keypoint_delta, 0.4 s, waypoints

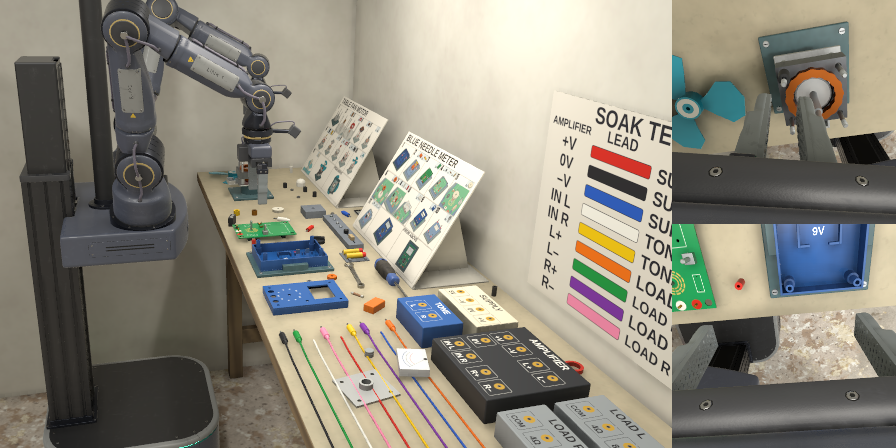R -169 478 1553, 0 100 0, 29 0 -96, 110. L -226 476 2106, 0 100 1, 4 1 -100, 20. Base. Camera 646, 1 34 94, 100 -3 0

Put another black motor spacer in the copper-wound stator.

R500500500 L552498503499500496500500505 B500500500
